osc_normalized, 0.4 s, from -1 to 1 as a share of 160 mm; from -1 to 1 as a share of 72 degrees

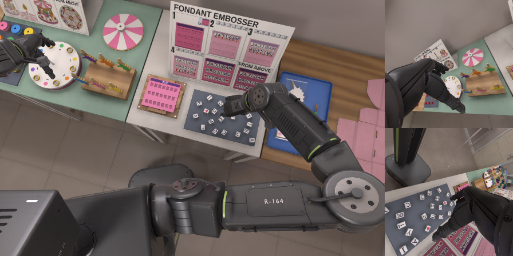R 320 -410 168, 18 -25 -95, 2 97 -25, 60, tips 13 -11 103, 13 88 104, 5 37 63, -8 33 56, -18 33 50. L 511 103 350, 0 0 -100, -100 0 0, 81, tips 13 10 103, 18 -89 104, 3 -90 105, -11 -90 102, -24 -88 86. Base. Camera 140 -239 909, 20 -2 -98, -17 -99 -1

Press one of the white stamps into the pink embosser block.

[-0.140, 0.117, 0.031, 0.131, 0.088, 0.004, -0.50, 0.000, 0.000, 0.000, 0.000, 0.000, 0.000, 0.000, 0.000, 0.000, 0.000, 0.000, 0.000, 0.000, 0.000, 0.000, 0.000, 0.000, 0.000, 0.000, 0.000, 0.000, -1.00, 0.000, 0.000, 0.000, 0.000, 0.000, 0.000, 0.000, 0.000, 0.000, 0.000, 0.000, 0.000, 0.000, 0.000, 0.000, 0.000, 0.000, 0.000]
